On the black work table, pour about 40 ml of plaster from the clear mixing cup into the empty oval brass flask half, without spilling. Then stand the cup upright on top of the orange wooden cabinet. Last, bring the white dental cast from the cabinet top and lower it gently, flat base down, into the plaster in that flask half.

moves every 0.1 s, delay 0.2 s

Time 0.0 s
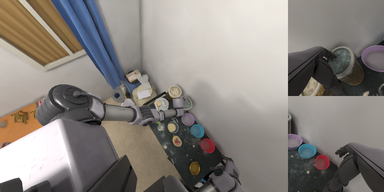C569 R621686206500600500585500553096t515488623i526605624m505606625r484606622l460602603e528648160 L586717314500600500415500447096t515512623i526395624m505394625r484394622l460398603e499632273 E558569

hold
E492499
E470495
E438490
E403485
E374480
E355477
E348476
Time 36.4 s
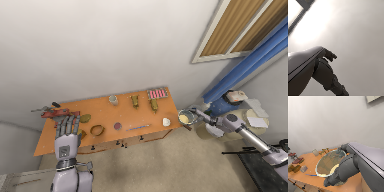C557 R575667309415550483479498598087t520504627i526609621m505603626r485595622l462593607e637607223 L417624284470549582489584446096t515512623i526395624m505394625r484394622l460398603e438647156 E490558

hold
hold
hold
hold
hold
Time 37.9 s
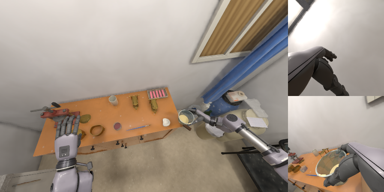C557 R573666308415550483479498598087t520504627i526609621m505603626r485595622l462593607e635607223 L415624283470549582490584446096t515512623i526395624m505394625r484394622l460398603e436647155 E490558

B492553502
B491560502
B491562502
B491561502
B491555502
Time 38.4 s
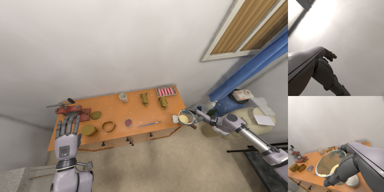C558 R569666302415550483480498598087t520504627i526609621m505603626r485595622l462593607e631606217 L411623278470549582489584446096t515512623i526395624m505394625r484394622l460398603e432646150 E490558

B493546502
B495534501
B497519501
hold
hold
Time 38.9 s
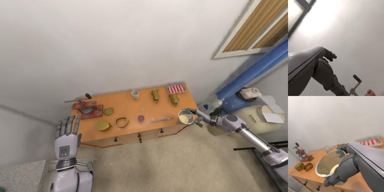C558 R573666301415549482479498598087t520504627i526609621m505603626r485595622l462593607e637606216 L416623275469548582489584446096t515512623i526395624m505394625r484394622l460398603e438646148 E490558

hold
hold
hold
hold
hold
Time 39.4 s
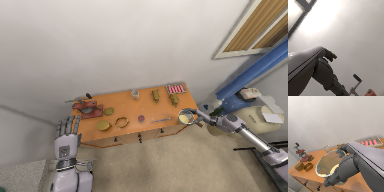C558 R577665307415550482479498598087t520504627i526609621m505603626r485595622l462593607e640605222 L419622281469549582489584446096t515512623i526395624m505394625r484394622l460398603e441645154 E490558

hold
hold
hold
hold
hold
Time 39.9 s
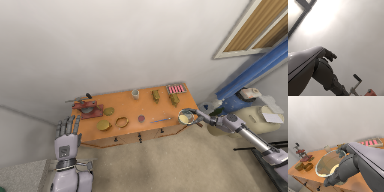C558 R577665307415550482479498598087t520504627i526609621m505603626r485595622l462593607e640605222 L419622281469549582489584446096t515512623i526395624m505394625r484394622l460398603e441645154 E490558

hold
hold
R504500507500503500500
R509501516500506500500
R515501527500511500500
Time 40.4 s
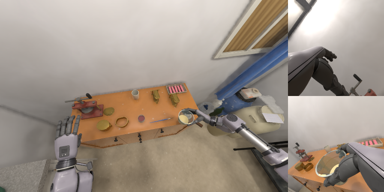C558 R577665308415550484480498598087t520504627i526609621m505603626r485595622l462593607e640605222 L419622281469549582489584446096t515512623i526395624m505394625r484394622l460398603e441645154 E490558

R520501535500515501500
R523502542501517501500
R525502545501518500500
R525502547501520500500
R525502547500520500500
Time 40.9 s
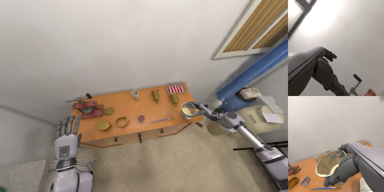C558 R587666327413549505505498600087t520504627i526609621m505603626r485595622l462593607e635614225 L419622281469549582489584446096t515512623i526395624m505394625r484394622l460398603e441645154 E490558

R525503547500520501500
R524503546501520501500
R524509546501520500500
R522518542501518500500
R516533531500513500500
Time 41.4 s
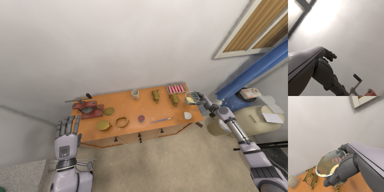C558 R600668351419548534538498592087t520504627i526609621m505603626r485595622l462593607e623627233 L419622281469549582489584446096t515512623i526395624m505394625r484394622l460398603e441645154 E490558

R510546518500508500500
R504550507
R501545502
R500533501
R500522501
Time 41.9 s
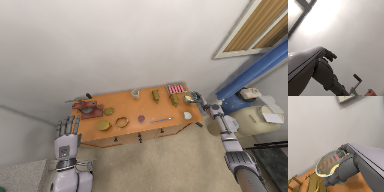C558 R605689361424547545549498587087t520504627i526609621m505603626r485595622l462593607e609634247 L419622281469549582489584446096t515512623i526395624m505394625r484394622l460398603e441645154 E490558

R501511500
hold
hold
hold
hold
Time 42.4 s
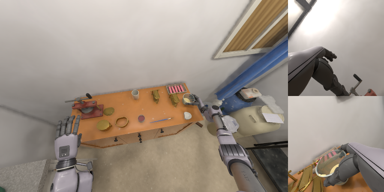C558 R605695361424547545550498587087t520504627i526609621m505603626r485595622l462593607e606633252 L419622281469549582489584446096t515512623i526395624m505394625r484394622l460398603e441645154 E490558

hold
R501499500
hold
hold
hold
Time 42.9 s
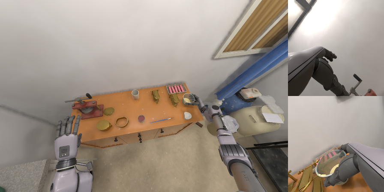C558 R605695361424547545550498587087t520504627i526609621m505603626r485595622l462593607e606633252 L419622281469549582489584446096t515512623i526395624m505394625r484394622l460398603e441645154 E490558

R500500501
R501502501
R501504501
R500505500
R500506500500500499500
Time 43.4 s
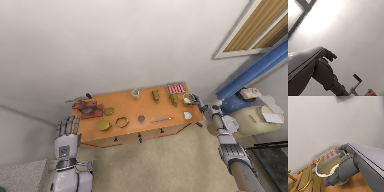C558 R605696361424547545550498587087t520504627i526609621m505603626r485595622l462593607e605633253 L419622281469549582489584446096t515512623i526395624m505394625r484394622l460398603e441645154 E490558

R500506500
R501506500
R501506500
R500500500
R500499499
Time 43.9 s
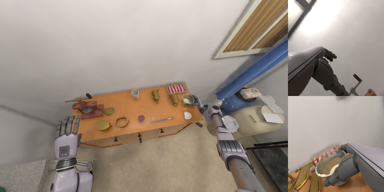C558 R606698361424548545550497587087t521504627i526609621m505603626r485595622l462593607e604631257 L419622281469549582489584446096t515512623i526395624m505394625r484394622l460398603e441645154 E490558

hold
hold
hold
hold
Rt500514501m500495501l501497501
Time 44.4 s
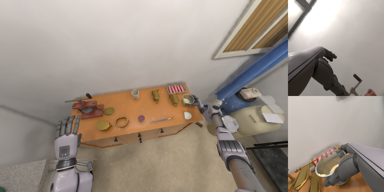C558 R606698361425548545550497587087t521504627i526609621m505603626r485595622l462593607e604632256 L419622281469549582489584446096t515512623i526395624m505394625r484394622l460398603e441645154 E490558

R501500501t500506501i500498501m500498501r500498500l500499501
Rt500499500i500501500m500501500r500501500l500501500
hold
Rt500501500i500500499m500501499r500501500l500502499
Rt500501500i500500499m500501499r500501500
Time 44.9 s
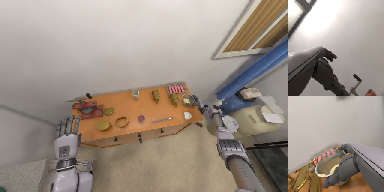C558 R606698361425548545550497587092t520501627i527611620m505605626r485596622l462593608e604631257 L419622281469549582489584446096t515512623i526395624m505394625r484394622l460398603e441645154 E490558

Rt501500500i500502498m500502499r500502500l499504498
Rt500492497i501507495m500506496r499506500l499507497
Rt497478492i501513492m500510494r499512498
Rt496477491i501512492m500511493r499515495l499507497
Rt496483493i501508496m500508496l498510494
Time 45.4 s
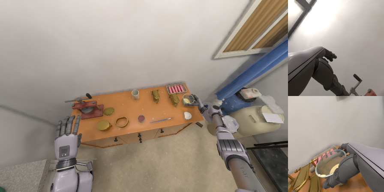C558 R606698361425548545550497587096t520494624i527617615m505610622r484603621l461597606e604631257 L419622281469549582489584446096t515512623i526395624m505394625r484394622l460398603e441645154 E490558

Rt497492496i500502499m500504498r499510495l498508495
Rl498511492
Ri500498502
Ri500498502
Ri500497503l499503497
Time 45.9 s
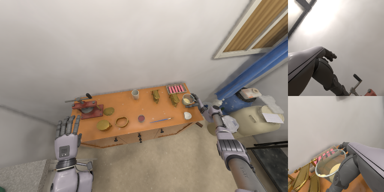C558 R606698361425548545550497587096t516477617i528624612m505618618r483618615l459607600e604631257 L419622281469549582489584446096t515512623i526395624m505394625r484394622l460398603e441645154 E490558

Ri500497502
Ri500497502
Ri500497502
R505497497i500497502
R512492493
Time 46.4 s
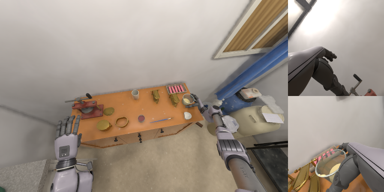C558 R606698361425548545550497587096t515477617i528620615m505618618r483618615l459608599e604631257 L419622281469549582489584446096t515512623i526395624m505394625r484394622l460398603e441645154 E490558

R522483487
R527473484500501500500i500499501
R529463481499503499500
R526458479497505497500
R514468482495506495500
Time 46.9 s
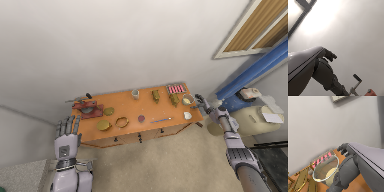C558 R617688355426549546551497586096t515477617i527618617m505618618r483618615l459608599e616630243 L419622281470549582489584446096t515512623i526395624m505394625r484394622l460398603e441645154 E490558

R501480489496507495500
R492489494497508496500
R491492495496508495500
R492493494495509494500
R492493493494510493500
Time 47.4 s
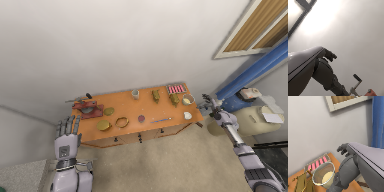C558 R619678349437560549561499579096t515477617i527617617m505618618r483618615l459608599e622630226 L419622281470549582489584446096t515512623i526395624m505394625r484394622l460398603e441645154 E490558

R490494492493512492500
R489495492492513492500
R489496492491514492500
R489497491489515491500
R489498491488514492500
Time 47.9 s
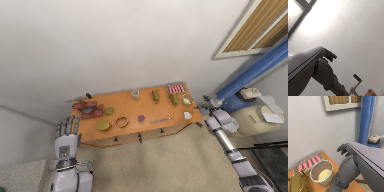C558 R615675344457574551576499565096t515477617i527617617m505618618r483618615l459608599e616636221 L419622281469549582489584446096t515512623i526395624m505394625r484394622l460398603e441645154 E490558

R488498492488514493500
R488499492488514493500
R488500492487514493500
R488500493486514494500
R488501493486514495500
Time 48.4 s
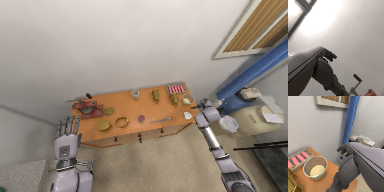C558 R610675339481588543590499543096t515477617i527617617m505618618r483618615l459608599e601645226 L419622281469549582489584446096t515512623i526395624m505394625r484394622l460398603e441645154 E490558

R488502493486514496500
R489506492485514497500
R489511493485514498500
R489516493485514498500
R489519493486513499500
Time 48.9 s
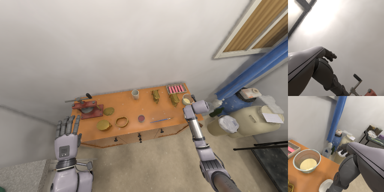C558 R605677334495597523598501518096t515477617i527617617m505618618r483618615l459608599e583650239 L419622281469548582489584446096t515512623i526395624m505394625r484394622l460398603e441645154 E490558

R490519494487512499500
R492517494488511499500
R494512496492508499500
R496508497495505500500
R498504499497502500500
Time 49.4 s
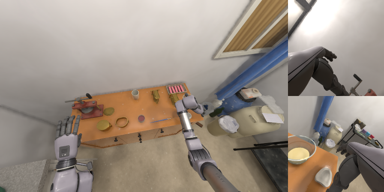C558 R601686330500600502600500497096t515477617i527617617m505618618r483618615l459608599e572648249 L419622281469548582489584446096t515512623i526395624m505394625r484394622l460398603e441645154 E490558

R500501500
R500500500500500500500
hold
R500500500l500502499
Rt500501501i500498502m500499501r500495501
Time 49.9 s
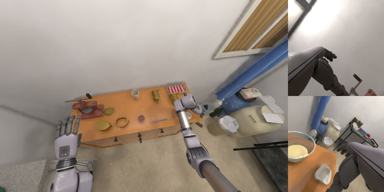C558 R600687330500600500600500495096t515477617i527617617m505618618r483618615l459608599e571648250 L419622281469549582489584446096t515512623i526395624m505394625r484394622l460398603e441645154 E490558

Rt500505503i499494505m500495503r503470503l503488506
Rt500509505i499491506m500491506r506432483l510453506
Rt500511505i499490505m500490506r505431459l514432481
Rt500507503m500492504r503455450l511444456
Rr501486470l505474456
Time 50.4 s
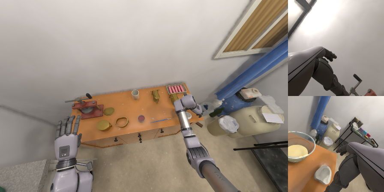C558 R600687330500600500600500495096t515484622i526609623m505611624r488554601l468563604e571648250 L419622281469549582489584446096t515512623i526395624m505394625r484394622l460398603e441645154 E490558

hold
Rr500500495
Rl500501498
hold
hold
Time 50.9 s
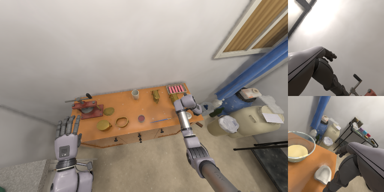C558 R600687330500600500600500495096t516488623i526606624m505606625r489540567l473537560e571648250 L419622281469549582489584446096t515512623i526395624m505394625r484394622l460398603e441645154 E490558

hold
hold
R502509500t499506501i499494501m500498500
R504519499t499510501i499491501m500494500
R504529499i499492501m500491500
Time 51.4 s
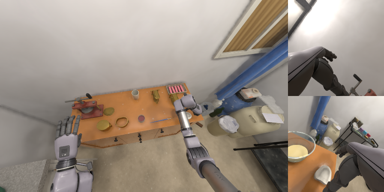C558 R601688330500600500600500495096t515489623i526605624m505606625r489540566l473538560e571648250 L419622281469549582489584446096t515512623i526395624m505394625r484394622l460398603e441645154 E490558

R504532499t500507500i499494500m500490500
R502531500500499500500t500504500i500496500m500495500
R502527500t500503500i500499500m500499500
R501523500i500499500m500498500
R500519500i500499500
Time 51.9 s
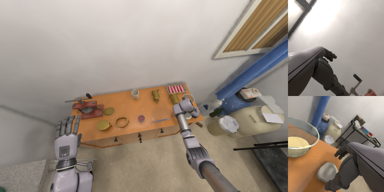C558 R602703330500600500600500496080t515500624i525594625m505596625r489540566l473538560e570648249 L419622281469549582489584446096t515512623i526395624m505394625r484394622l460398603e441645154 E490558

R500511500
hold
hold
R500499500
Rt500503500i500497500m500498500
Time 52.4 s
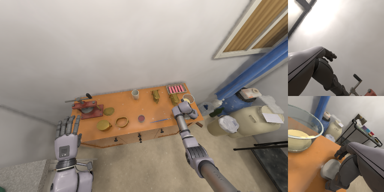C558 R603708330500600500600500496078t515501624i525593625m505594625r489540566l473538560e570648250 L419622281469549582489584446096t515512623i526395624m505394625r484394622l460398603e441645154 E490558

Rt500507500i499494500m500495500
Rm500495500
Rt500506500i499494500m500495500
Rt500506500i499494500m500495500
Rt500506500i499494500m500495500
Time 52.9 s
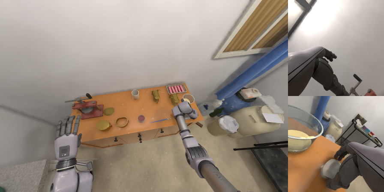C558 R602708330500600500600500496066t515507624i524587625m505589625r489540566l473538560e570648250 L419622281469549582489584446096t515512623i526395624m505394625r484394622l460398603e441645154 E490558

Rt500505500i499495500m500495500
Rt500500501i500499500m500495500
Rt500503500i500498500m500499500
Rt501510500i500496500m500498500r500500498l500500498
Rt501516499i500494500m500496499r500500497
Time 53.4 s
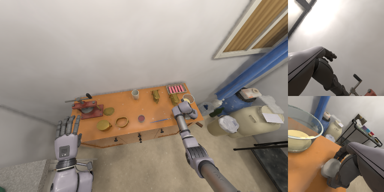C558 R602708330500600500600500496059t515509625i524583625m505584625r489540566l473538560e570648250 L419622281469549582489584446096t515512623i526395624m505394625r484394622l460398603e441645154 E490558

Ri499493500m500494499l500500497
Rt501514499i499492500m500493499r500500497
Rr500500497l500500498
Rl500500498
Rr500500497l500500498
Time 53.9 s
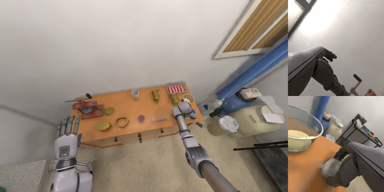C558 R602708330500600500600500496057t515511625i524582626m505584625r489540562l473538556e570648250 L419622281469549582489584446096t515512623i526395624m505394625r484394622l460398603e441645154 E490558

hold
Rr500501497l500501498
hold
hold
R499501499r500501498l500501498
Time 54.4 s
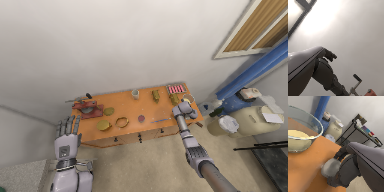C558 R602708330500600500600500496057t515511625i524582626m505584625r488541558l473539553e570648250 L419622281469549582489584446096t515512623i526395624m505394625r484394622l460398603e441645154 E490558

hold
hold
hold
R499492500
R499482500
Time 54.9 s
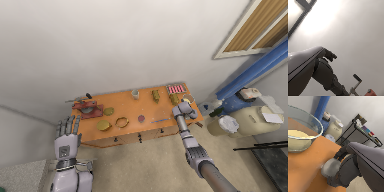C558 R602708330500600500600500496057t515511625i524582626m505584625r488542556l472540551e570648250 L419622281469549582489584446096t515512623i526395624m505394625r484394622l460398603e441645154 E490558

R501469500
R501461500
R501452501
R500447502500498500500
R501448503500492500500
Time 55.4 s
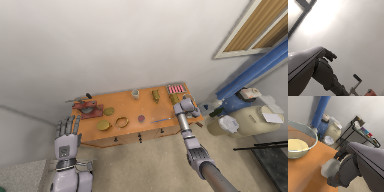C558 R602692329500600500600500496057t515511625i524582626m505584625r488542556l472540551e572648249 L419622281469549582489584446096t515512623i526395624m505394625r484394622l460398603e441645154 E490558

R501456503499487500500
R501471503499483500500
R500486504500481500500
R500493504500480500500
R501495504500480500500
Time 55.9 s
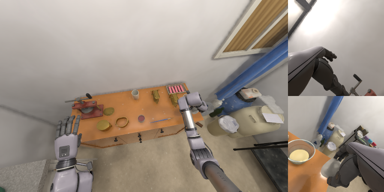C558 R602673331500600500598500519057t515511625i524582626m505584625r488542556l472540551e576648248 L419622281470549582489584446096t515512623i526395624m505394625r484394622l460398603e441645154 E490558

R501495504500481500500
R501495504500481500500
R500494504501481500500
R500494504501480501500
R501494504500480501500
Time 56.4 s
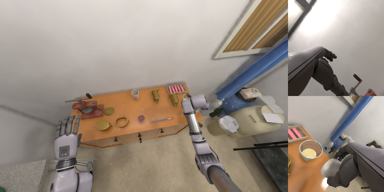C558 R603670333500600500585500552057t515511625i524582626m505584625r488542556l472540551e583648243 L419622281470549582489584446096t515512623i526395624m505394625r484394622l460398603e441645154 E490558

R501494504500480500500
R500495504500481500500
R500495504500481500500
R501494504500480500500
R501494504501481500500
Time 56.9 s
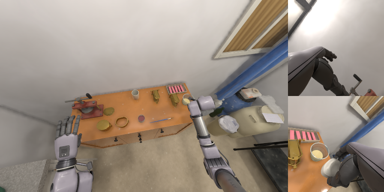C558 R603668335500600499562500579057t515511625i524582626m505584625r488542556l472540551e593646239 L419622281470549582489584446096t515512623i526395624m505394625r484394622l460398603e441645154 E490558

R501494504501481501500
R500495504501480501500
R501494504503480500500
R501494503504481499500
R501494502506482499500
